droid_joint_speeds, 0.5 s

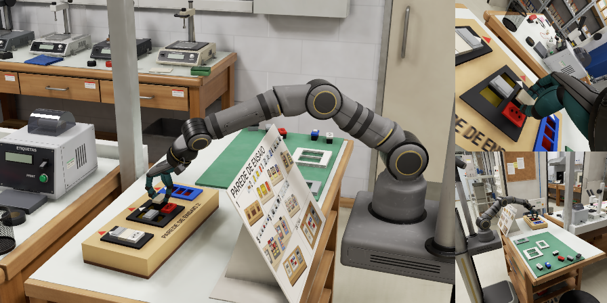R joints -18 48 8 63 -36 41 48, 644 204 92, 0 -2 -100, 100 -9 0, 19, tips 13 24 104, 17 56 105, 3 56 105. Torso joints 587. Base. Camera 17 1475 793, 30 -87 -38, -95 -33 0

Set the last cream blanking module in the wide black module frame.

[-0.01, 0.01, -0.02, 0.02, -0.01, -0.03, 0.02, 0.95, 0.000, 0.000, 0.000, 0.000, 0.000, 0.000, 0.000, 0.000, 0.000, 0.000, 0.000, 0.000, 0.000]
